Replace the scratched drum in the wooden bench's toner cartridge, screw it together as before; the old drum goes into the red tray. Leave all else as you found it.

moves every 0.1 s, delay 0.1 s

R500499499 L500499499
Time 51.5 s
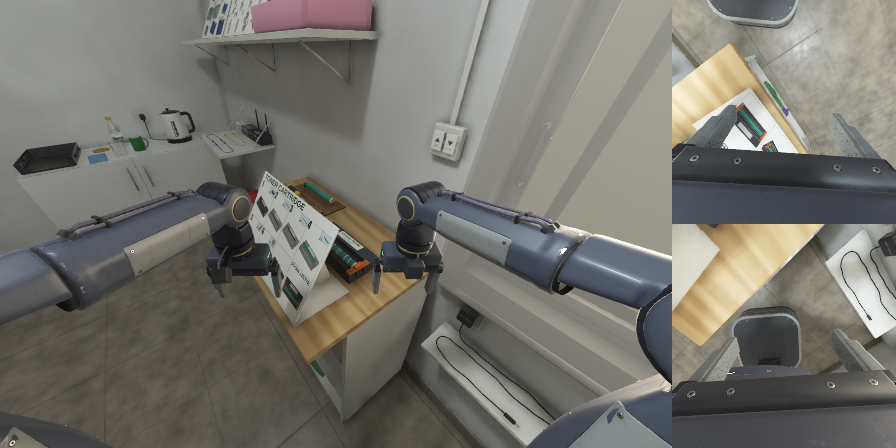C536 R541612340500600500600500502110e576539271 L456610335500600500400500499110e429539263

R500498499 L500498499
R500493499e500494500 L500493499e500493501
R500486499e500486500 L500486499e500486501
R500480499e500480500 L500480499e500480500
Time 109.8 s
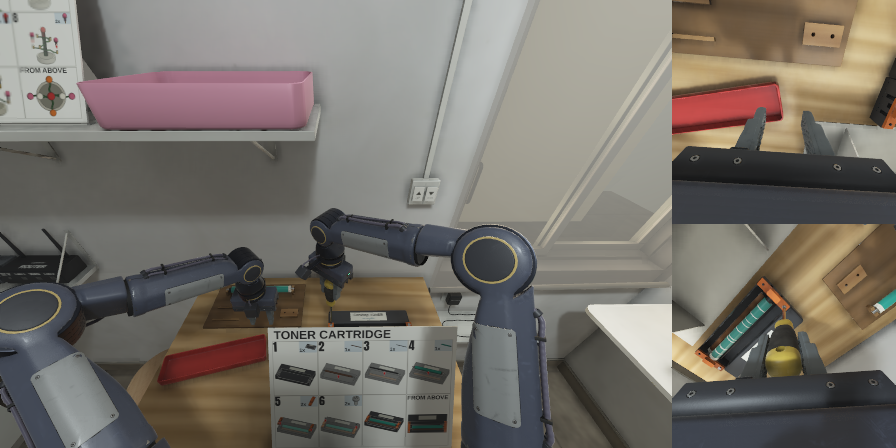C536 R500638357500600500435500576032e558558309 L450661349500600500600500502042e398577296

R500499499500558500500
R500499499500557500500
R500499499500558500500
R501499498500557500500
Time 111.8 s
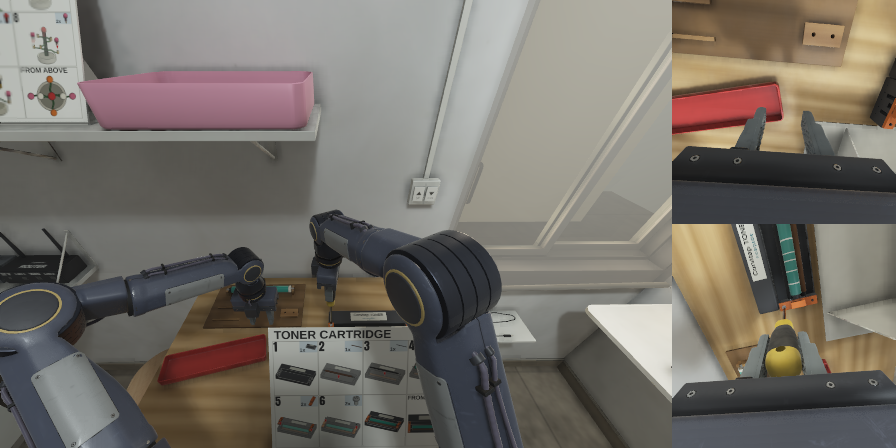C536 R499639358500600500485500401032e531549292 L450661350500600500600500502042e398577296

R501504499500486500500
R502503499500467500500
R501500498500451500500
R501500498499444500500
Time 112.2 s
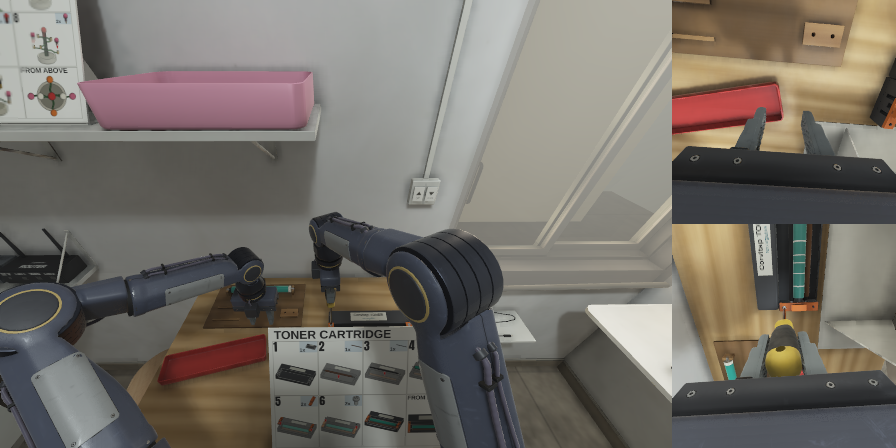C536 R499640358501600500529500404032e534549295 L450661350500600500600500502042e398577296

R501500499499443500500
R502500498499442500500
R502500498500442501500
R502500498500443500500
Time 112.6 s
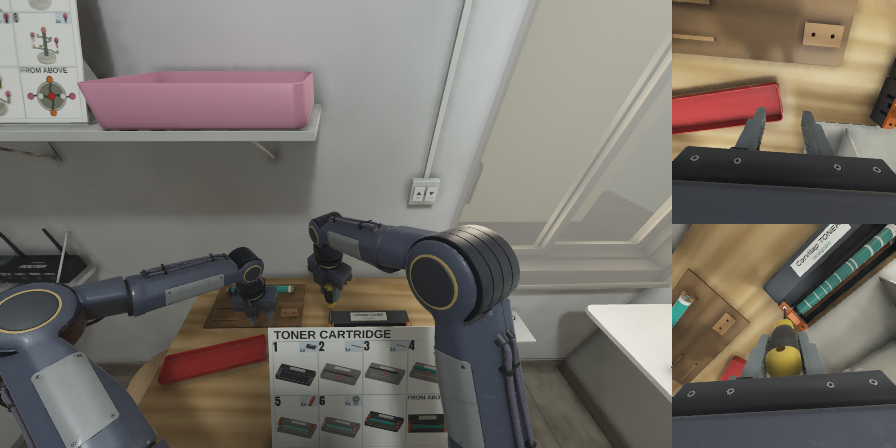C536 R499640357500600501591500458032e541550298 L450661350500600500600500502042e398578296

R501500499499442500500
R501501499499442500500
R502501499500443500500
R502501498500443500500
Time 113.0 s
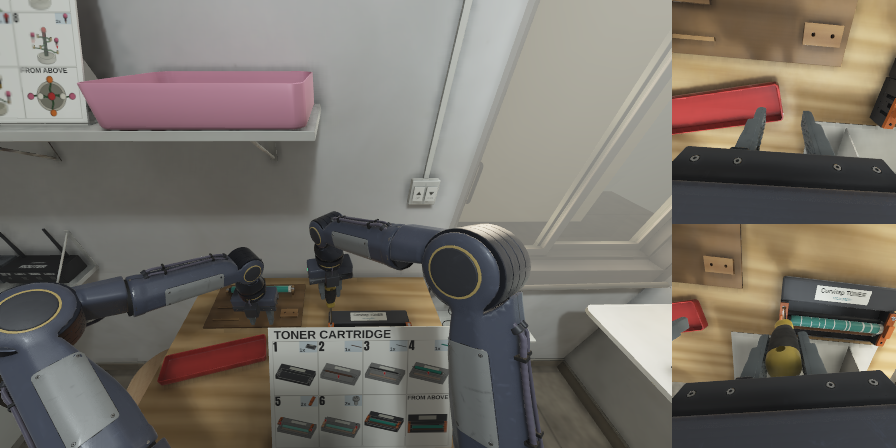C536 R499640357500600500591500542032e547552302 L450661350500600500600500502042e398578296

R502501499500442500500
R501501499500442500500
R501501499500442500500
R501501499500443500500
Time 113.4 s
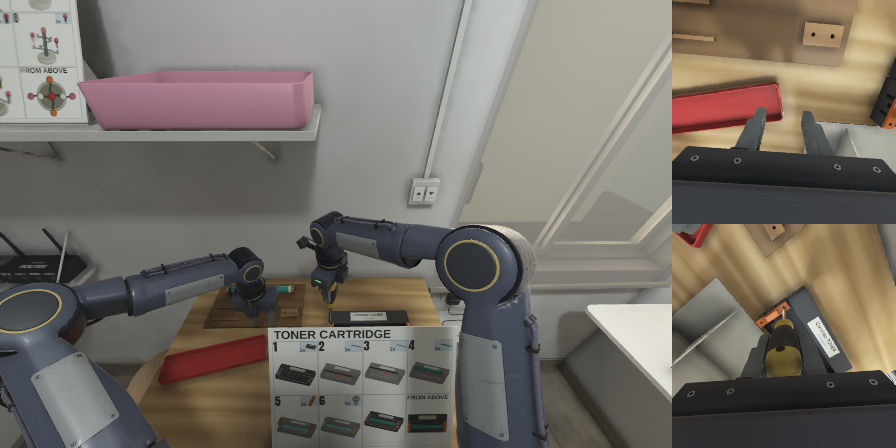C536 R499640357500600500527500596032e552554305 L450661350500600500600500502042e398577296

R501501499500443500500
R501501499500443500500
R501501499500443500500
R501501499500443500500e512512512
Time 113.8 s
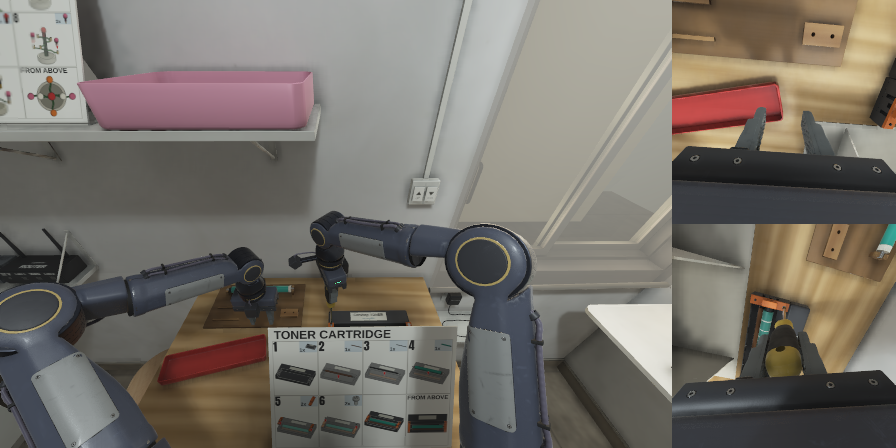C536 R500640357500600500437500578032e557557309 L450661350500600500600500502042e398577296

R501501499500441500500
R501501499500442500500
R500500499500447500500
R500497499500470500500
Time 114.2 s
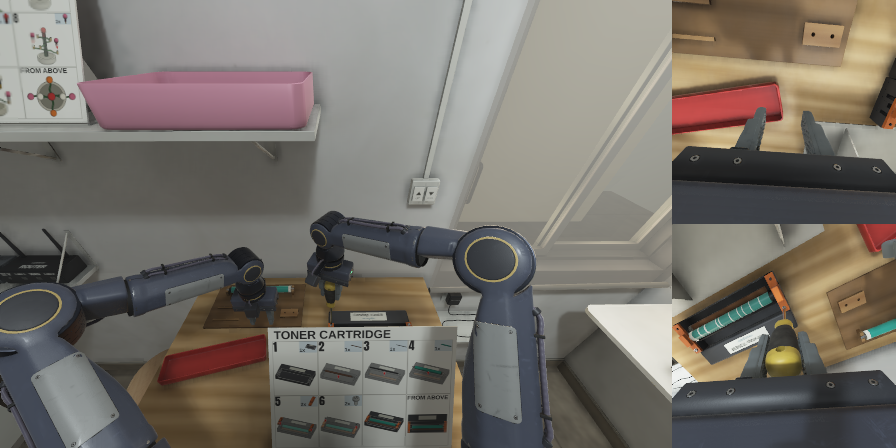C536 R499640357500600500401500516032e561562313 L450661349500600500600500502042e397578296

R501492499500494500500
R501487499500504500500
R503485499500507500500
R507490499500515500500
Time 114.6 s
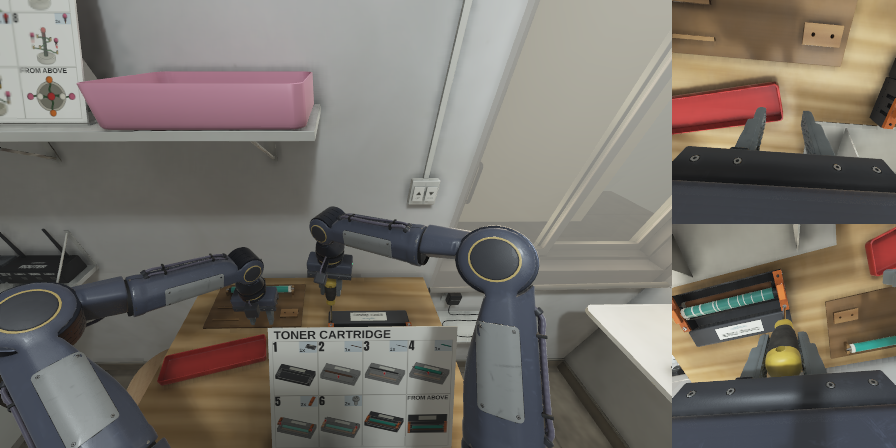C536 R500636357500600500401500514032e562561312 L450661349500600500600500502042e398577296

R511495499500526500500
R516498499500539500500
R521499499500549500500
R524499499500555500500
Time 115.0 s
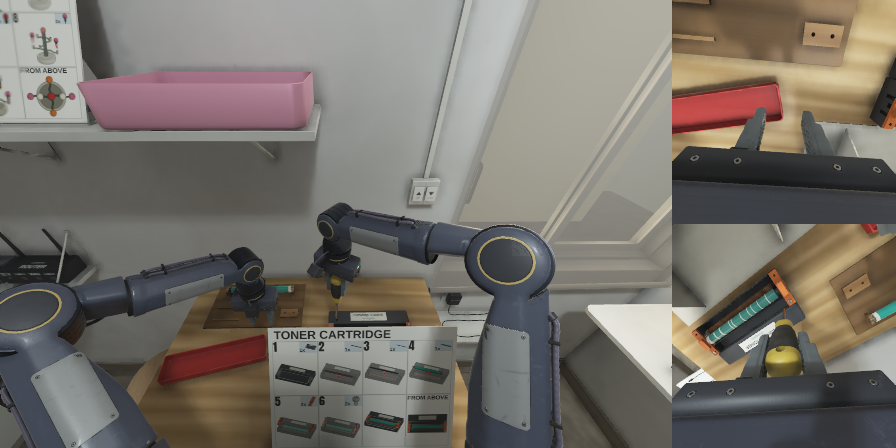C536 R506635358500600500422500563032e564557307 L450661349500600500600500502042e398577296

R524499499500557500500
R523499499500555500500
R523499499500555500500
R522499499500554500500
